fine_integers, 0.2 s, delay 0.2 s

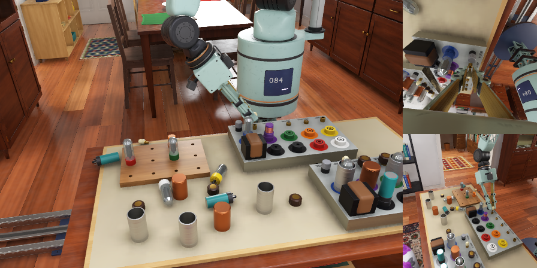R 526 -242 106, 0 59 -81, -100 0 0, 15. Base. Camera 1453 -517 617, -85 11 -52, 15 99 -3
52639,-24195,10635,-18593,18599,6090,1540,0,0,0

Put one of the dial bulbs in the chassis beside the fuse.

52608,-24080,9379,-18642,18628,5995,858,-1,-11,3
